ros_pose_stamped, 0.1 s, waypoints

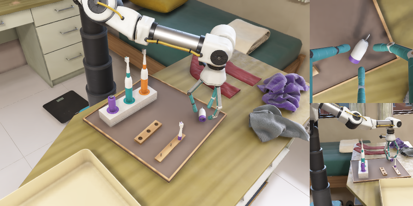R 611 71 43, 0 0 -100, 77 64 0, 54, tips 0 -33 200, 29 17 199, -30 17 199. Camera 961 -552 690, -52 53 -67, 69 73 4
pose: {position: {x: 0.6111, y: 0.0713, z: 0.0427}, orientation: {x: -0.425, y: -0.905, z: 0.001, w: 0.002}}
gripper: {position: 0.0542}
thumb: {thumb_x: 0.0000, thumb_y: -0.0328, thumb_z: 0.1997}
index: {index_x: 0.0289, index_y: 0.0169, index_z: 0.1994}
middle: {middle_x: -0.0296, middle_y: 0.0171, middle_z: 0.1993}

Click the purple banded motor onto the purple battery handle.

pose: {position: {x: 0.6107, y: 0.0717, z: 0.0264}, orientation: {x: -0.423, y: -0.906, z: 0.003, w: -0.003}}
gripper: {position: 0.0451}
thumb: {thumb_x: 0.0000, thumb_y: -0.0268, thumb_z: 0.1997}
index: {index_x: 0.0249, index_y: 0.0139, index_z: 0.1994}
middle: {middle_x: -0.0256, middle_y: 0.0151, middle_z: 0.1993}
